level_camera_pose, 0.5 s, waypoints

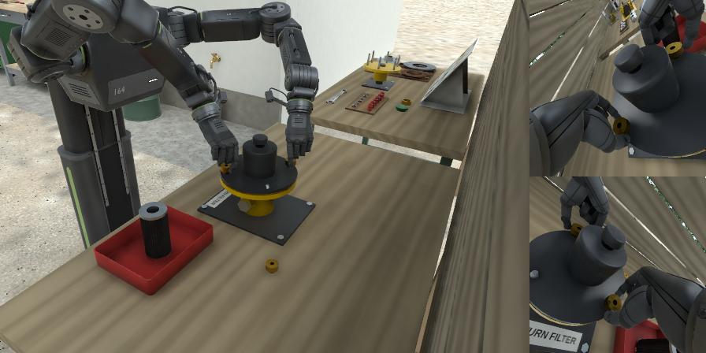R -76 434 772, -1 100 0, 70 1 -72, 15, tips 13 21 105, 12 59 105, 5 37 53, -8 36 47, -18 35 43. L 83 437 815, 1 100 2, 5 -2 100, 15, tips 11 -22 104, 13 -60 105, 5 -38 53, -8 -36 47, -18 -35 43. Base. Camera 572, 2 51 86, 100 -4 0
R481608443499600500570501428015t500500500i500500500m500500500r500500500l500500500 L521609454501600502505498600015t500500500i500500500m500500500r500500500l500500500 B500500500

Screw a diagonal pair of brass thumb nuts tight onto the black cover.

R481609443499600500597500524018t499499500i500501500m500499507r500498505l501498505 L520609454500600500417499556018t501502500i499499500m500501506r500501505l500501504
